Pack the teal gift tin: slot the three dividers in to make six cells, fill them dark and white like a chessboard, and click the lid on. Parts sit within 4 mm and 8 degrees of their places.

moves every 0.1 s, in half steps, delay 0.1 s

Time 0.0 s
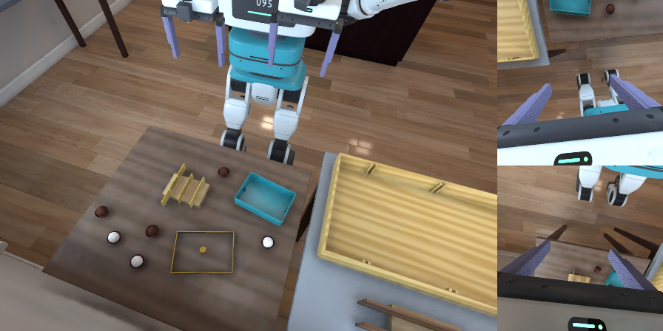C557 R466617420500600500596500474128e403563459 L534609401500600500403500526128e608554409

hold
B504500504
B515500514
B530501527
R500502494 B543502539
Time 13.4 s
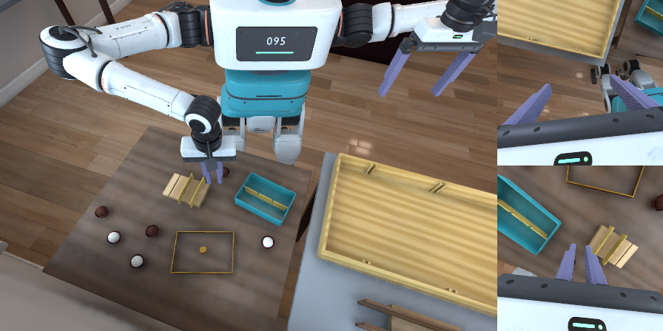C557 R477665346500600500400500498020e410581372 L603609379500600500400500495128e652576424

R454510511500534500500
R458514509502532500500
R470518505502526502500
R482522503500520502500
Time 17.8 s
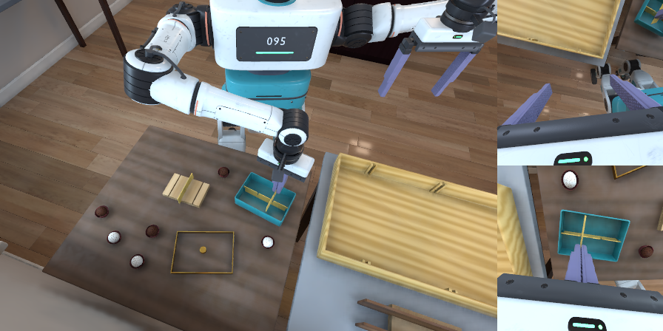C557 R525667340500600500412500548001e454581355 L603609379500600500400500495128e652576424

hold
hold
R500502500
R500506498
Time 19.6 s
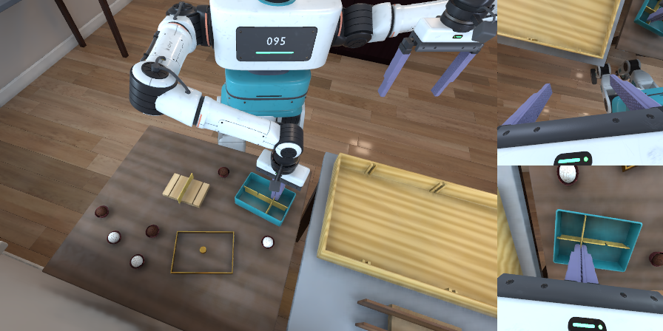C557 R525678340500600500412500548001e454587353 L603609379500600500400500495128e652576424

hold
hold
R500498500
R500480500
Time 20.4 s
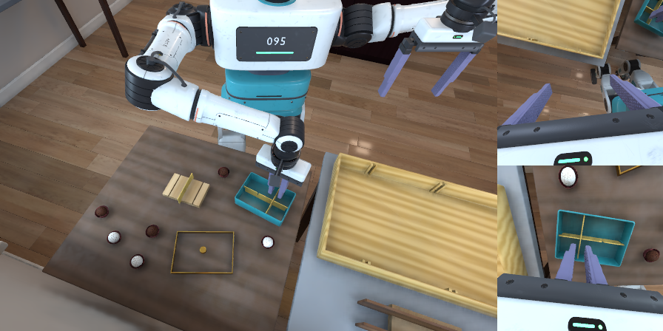C557 R523669341500600500412500548020e450582355 L603609379500600500400500495128e652576424

R407478517502494500500e409476523
R391492519500494500500
R391498521500492502500
R389502521502492502500
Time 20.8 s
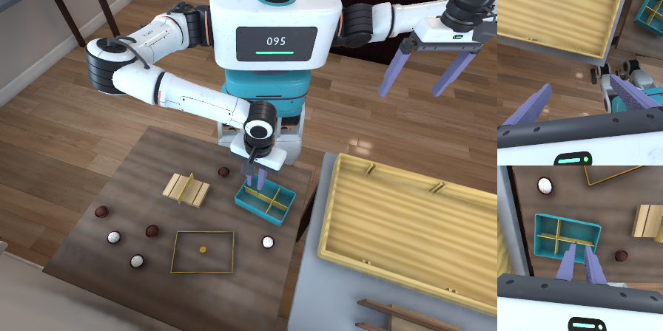C557 R503665344501600499410501543020e428578361 L603609379500600500400500495128e652576424

R389500519502492502500
R389500519500492502500
R391502521502492502500
R397504519502494500500e418512574
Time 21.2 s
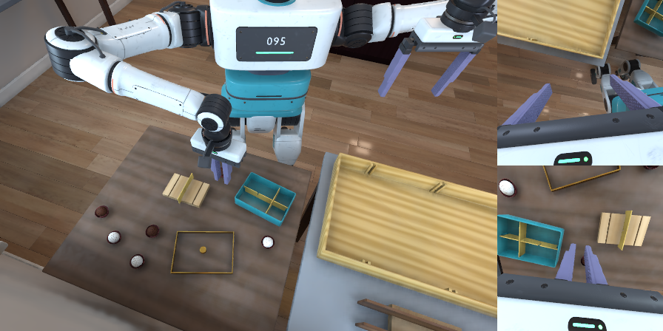C557 R479665348500600499407501537020e407581375 L603609379500600500400500495128e652576424

R403508519500494500500
R421516516500494502500
R444524510
R470526505502498502500
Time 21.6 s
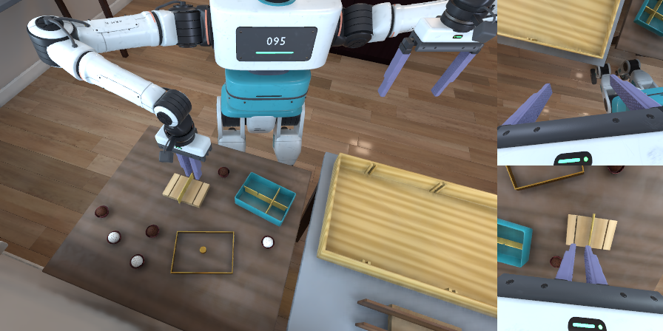C557 R460667352501600500406501533020e394585388 L603609379500600500400500495128e652576424

R488520502
R496510500
R500504500
hold
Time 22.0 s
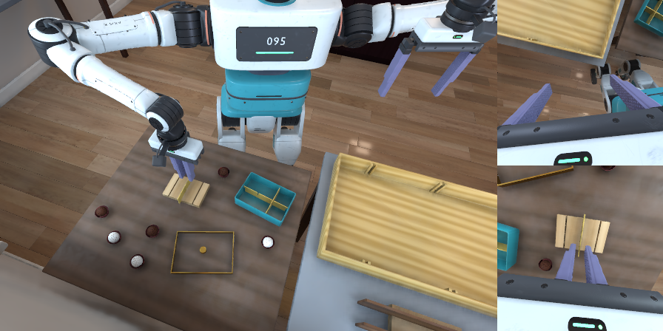C557 R457671352500600500406500533020e393586389 L603609379500600500400500495128e652576424

hold
R500506500
R500516498
R500524498
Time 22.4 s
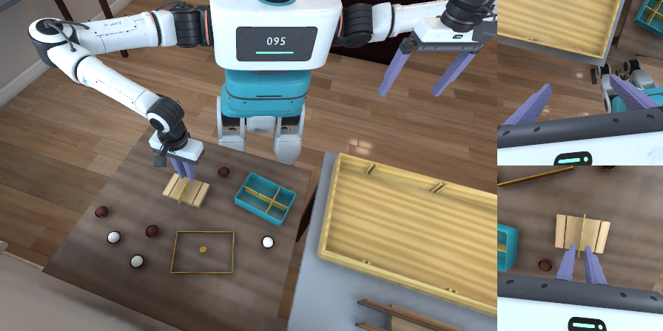C557 R457672352500600500406500533020e394587388 L603609379500600500400500495128e652576424

R500528498
R500524498
R500514498
R500506500
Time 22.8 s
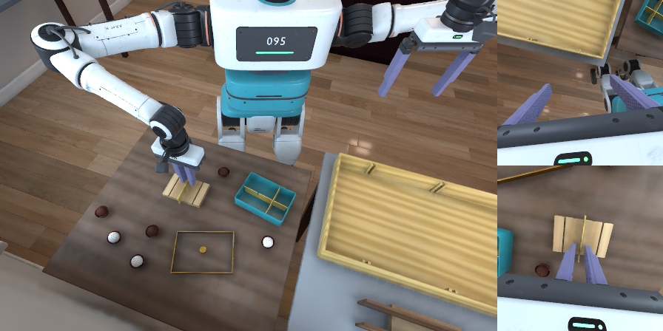C557 R457677352500600500406500533020e394589387 L603609379500600500400500495128e652576424

hold
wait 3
R500500500500500500480
hold
hold
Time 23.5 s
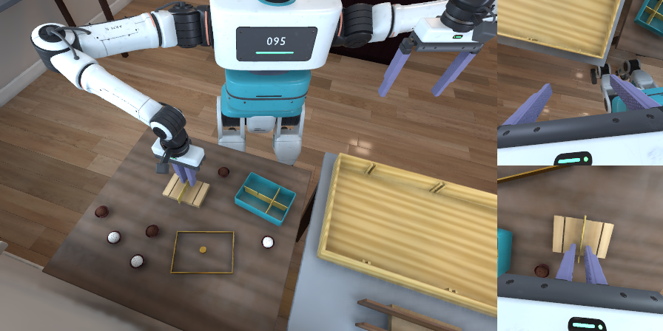C557 R457678352500600500406500533018e394589387 L603609379500600500400500495128e652576424

hold
R500498500
R500488500
R502472500
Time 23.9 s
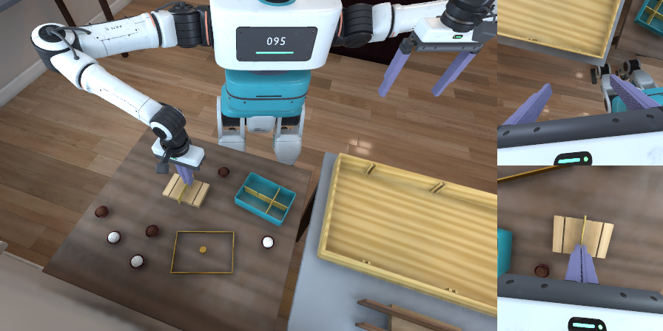C557 R457677352500600500406500533001e394589387 L603609379500600500400500495128e652576424

R516450498e506476496
R534438497500502500500e521464481
R566454492500506502500
R592478491500508502500
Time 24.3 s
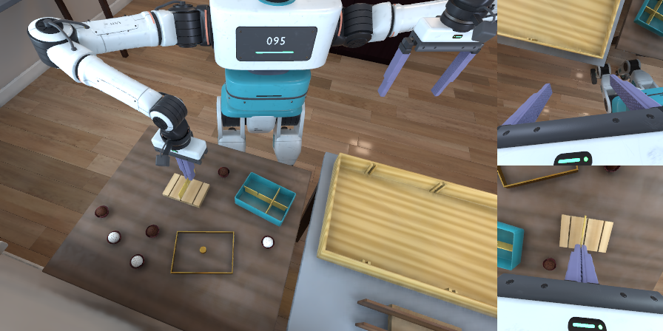C557 R462666351500600500406500534001e399582383 L603609379500600500400500495128e652576424

R604494489500510500500
R608498489500510498500e584482431
R608500491500508498500e592484437
R606500489500508500500
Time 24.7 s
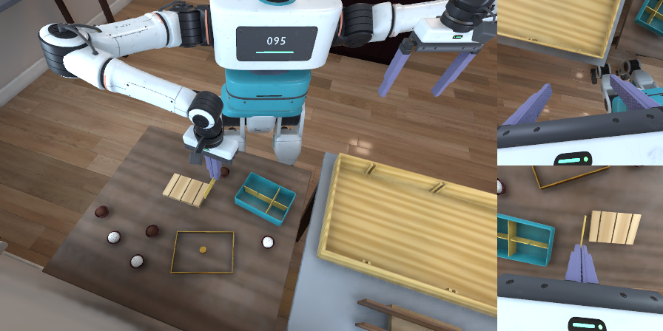C557 R482665349500600500408500540001e413579370 L603609379500600500400500495128e652576424

R602500489500508498500
R594502491500508498500
R578504492498508498500
R562506494
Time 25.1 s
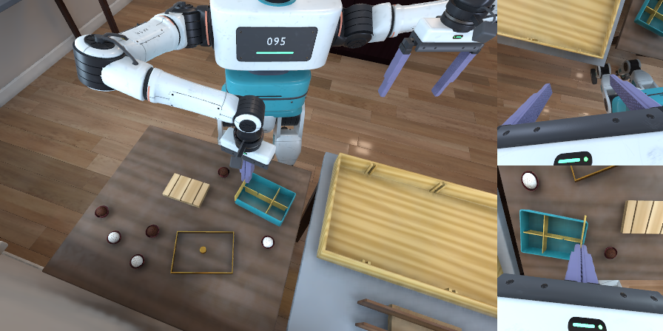C557 R507665347499600501411499546001e437578358 L603609379500600500400500495128e652576424

R538510495500502498500
R518512497500502498500
R504508498
hold
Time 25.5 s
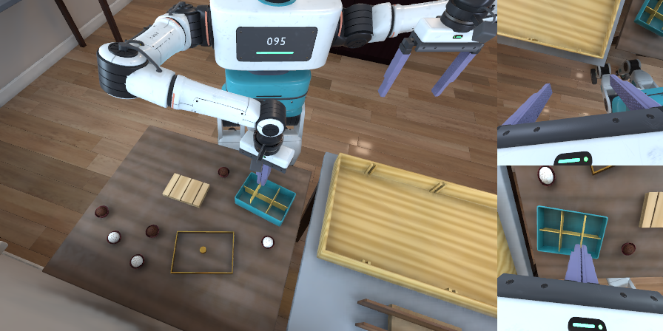C557 R514667346500600500412500548001e442580357 L603609379500600500400500495128e652576424

hold
R500500500
hold
R500504500
R500508500
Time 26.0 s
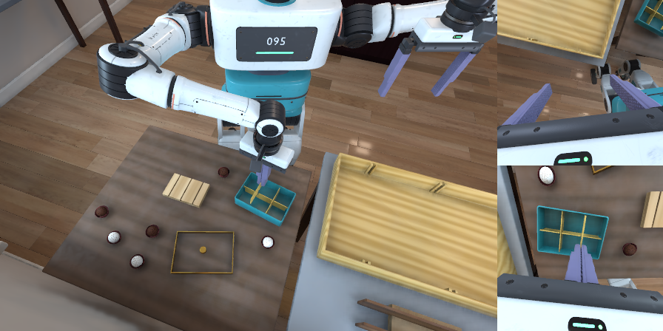C557 R514667346500600500412500548001e442580357 L603609379500600500400500495128e652576424

R500512500
R500514500
R500518500
R500522498
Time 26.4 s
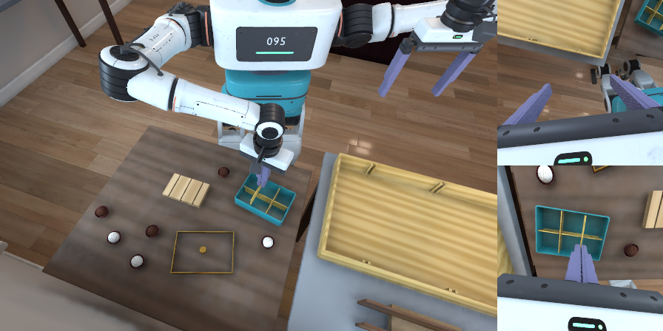C557 R514670346500600500412500548001e442581356 L603609379500600500400500495128e652576424

R500526500
R500528500
R500528500
R500524500
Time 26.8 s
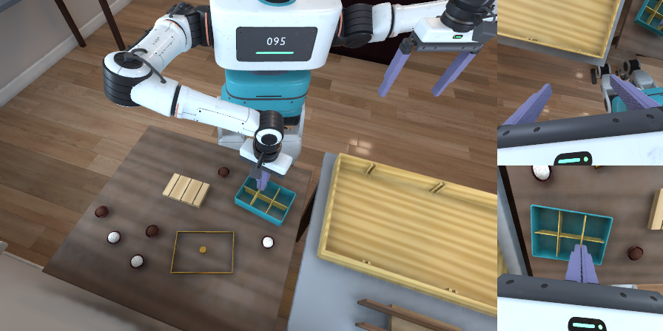C557 R514676346500600500412500548001e443585355 L603609379500600500400500495128e652576424

R500514500
hold
hold
R498502500500500500519
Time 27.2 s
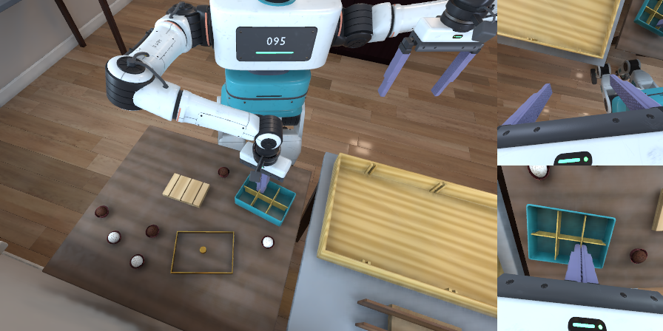C557 R514678346500600500412500548001e443586355 L603609379500600500400500495128e652576424

hold
hold
R500502500
hold
hold
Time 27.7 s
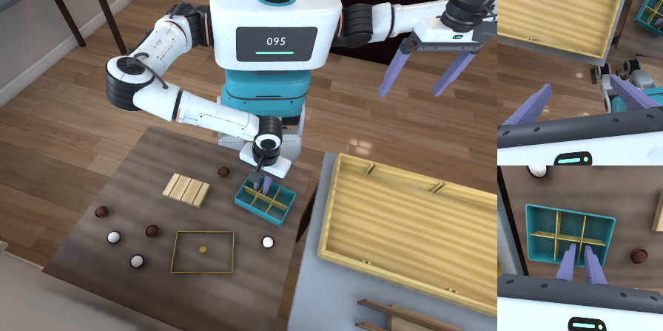C557 R514678346500600500412500548020e443586355 L603609379500600500400500495128e652576424

R500488500
R500470500
R494454496500498500500e492468508
R484444494500492500500
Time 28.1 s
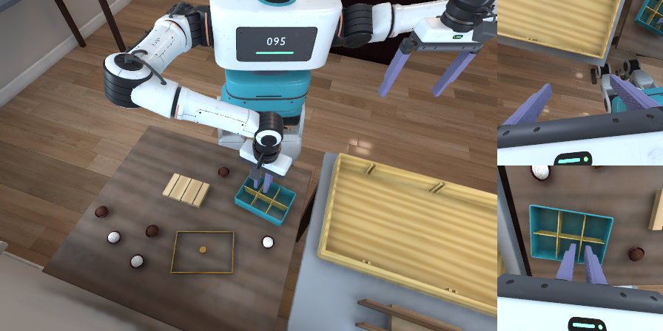C557 R514674346500600500412500548020e443584355 L603609379500600500400500495128e652576424

R462450485500486502500
R433468472500480502500
R411484461500476500500
R405494459502474500500
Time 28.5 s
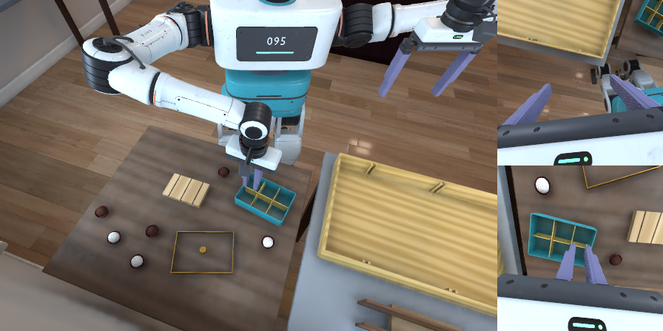C557 R503665342500600499407500537020e435579359 L603609379500600500400500495128e652576424

R405500459502474500500
R405502459500474500500
R403500459500474502500
R403500459500474502500
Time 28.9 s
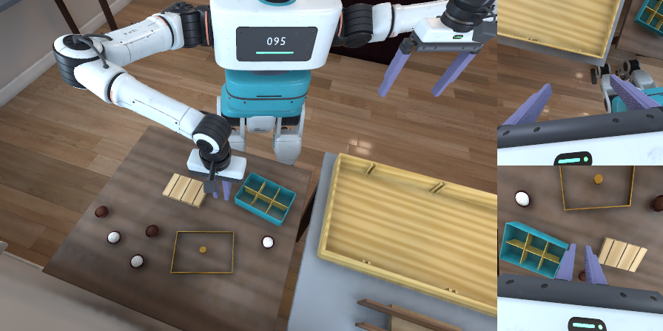C557 R482665333501600500402501518020e418582366 L603609379500600500400500495128e652576424

R405500459500474500500e453506535
R403500459498474500500
R403500459498474502500
R405500459500474502500
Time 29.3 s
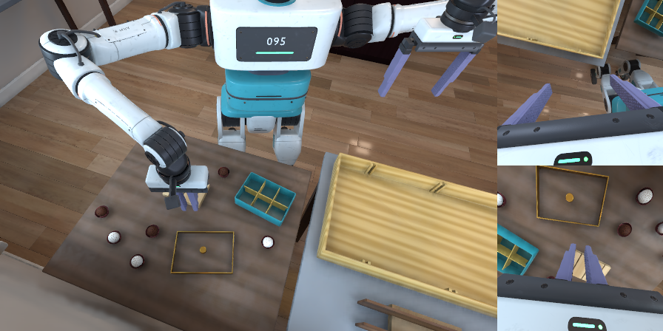C557 R461665323501600500400501498020e407584373 L603609379500600500400500495128e652577424

R409502459500474502500
R415508463500476500500
R429516470500480500500
R449526478498484502500
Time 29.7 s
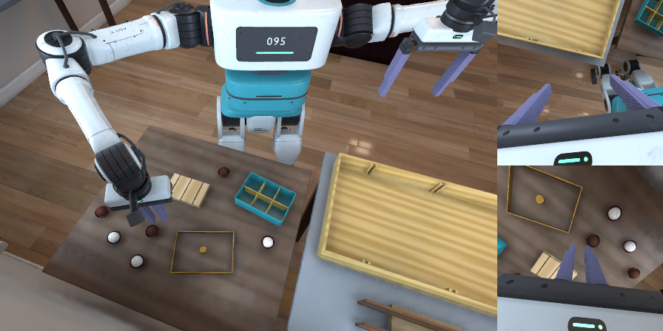C557 R440667315501600501402501479020e402588378 L603609379500600500400500495128e652576424

R470528487498488502500
R486524494500492502500
R496514496
R500506500
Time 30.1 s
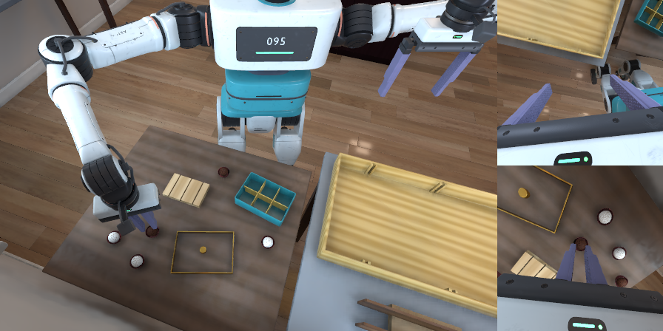C557 R436672313500600500404500472020e402590378 L603609379500600500400500495128e652576424

hold
R500500500
hold
R500506500500500500514
R500514500e502498498
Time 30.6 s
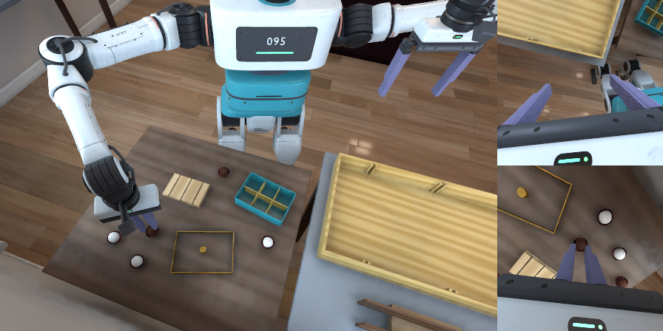C557 R436672313500600500404500472020e402590378 L603609379500600500400500495128e652576424

R500522498
R500528496
R500528498
R500522498
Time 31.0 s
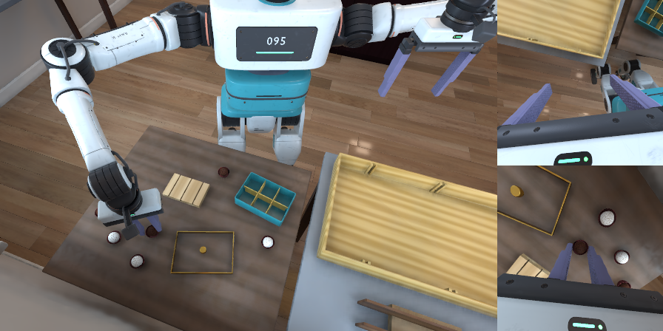C557 R436677312499600500404500472034e402591377 L603609379500600500400500495128e652576424

R500514500
R500506500
hold
hold
R500500500500500498497
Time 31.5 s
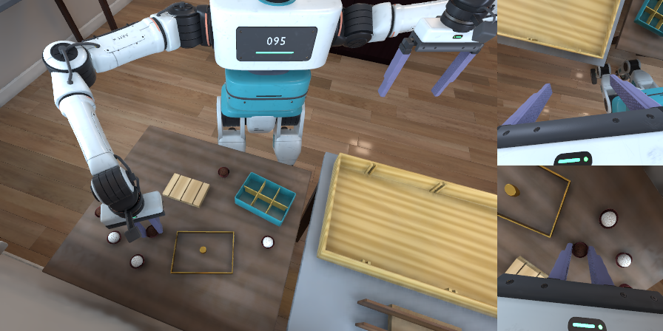C557 R436680312499600500404500472034e403592376 L603609379500600500400500495128e652576424

hold
hold
hold
R500500500500500500497
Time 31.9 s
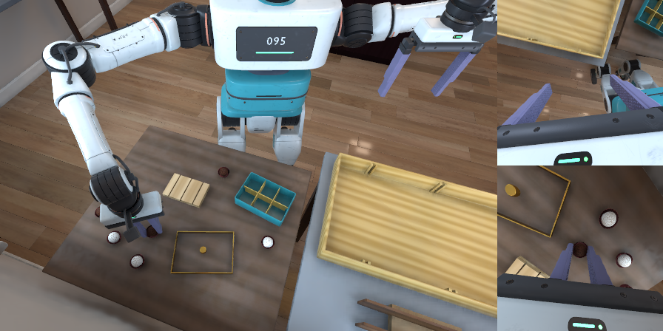C557 R436680312500600500404500472031e402592376 L603609379500600500400500495128e652576424

hold
R500500500500500500497
hold
R500494500
R500482500
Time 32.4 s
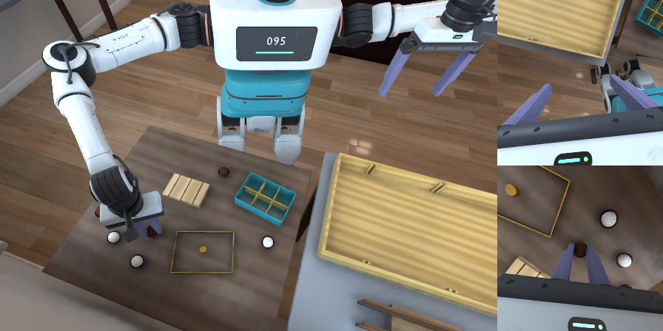C557 R436679312500600500404500472027e402592376 L603609379500600500400500495128e652576424

R506460500498496502500
R516436502498488504500
R542436507498482506500
R574456512498478508500
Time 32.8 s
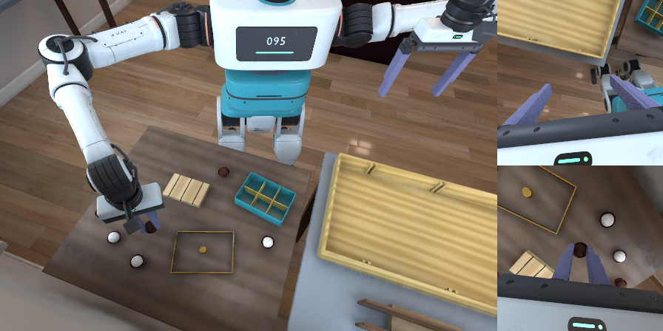C557 R440668313498600498406498465027e403588377 L603609379500600500400500495128e652576424

R594478515498476510500e539476467
R602492517498476508500e547480461
R604498517496476508500e551484462
R606500517496474508500e559486460
